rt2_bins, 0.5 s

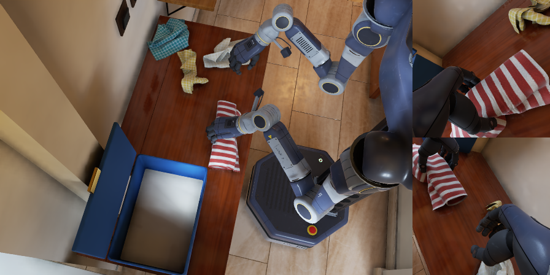R 409 -196 114, -1 0 -100, 82 57 -1, 26, tips 15 27 124, 21 67 125, 4 67 126, -13 68 122, -28 70 109. L 429 41 54, 0 1 -100, -100 -5 0, 59, tips 18 -8 124, 21 -79 125, 4 -85 125, -13 -82 122, -28 -77 109. Base. Camera 402 538 1233, 7 -37 -93, -97 -23 2

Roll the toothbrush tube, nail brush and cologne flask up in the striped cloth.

0 128 128 128 128 128 128 186 128 128 128 128 128 128 128 128 128 128 128 128 128 128 128 128 128 128 128 128 128 138 128 128 128 128 128 128 128 128 128 128 128 128 128 128 128 128 128 128
